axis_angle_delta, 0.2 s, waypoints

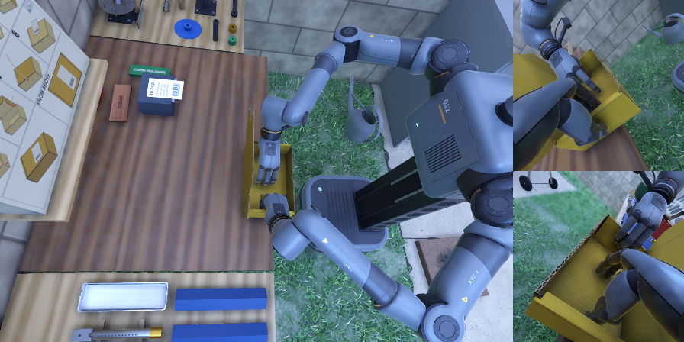R 554 -3 779, 2 2 -100, 3 100 2, 80, tips 18 -3 124, 28 94 125, 6 94 124, -17 95 121. L 553 154 808, 9 -6 -99, 3 100 -5, 12, tips 16 -32 123, 25 -60 124, 6 -61 124, -14 -60 120. Base. Camera 739 359 1636, -16 -38 -91, -99 3 16

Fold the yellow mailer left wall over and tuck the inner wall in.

right position: -0.1 -0.2 -1.4; rotation: -0.39 0.87 0.30 0.6; gripper: 6.5; thumb: -0.1 0.6 0.1; index: 0.0 -0.2 0.1; middle: 0.0 0.0 0.1; ring: 0.0 0.0 0.0
left position: 0.2 -0.1 0.2; rotation: 0.44 0.90 0.00 0.1; gripper: 0.0; thumb: 0.4 -3.1 -1.4; index: -0.1 1.4 -0.6; middle: 0.0 0.7 -0.3; ring: 0.0 0.4 -0.1
base: 0.0 0.0 0.0
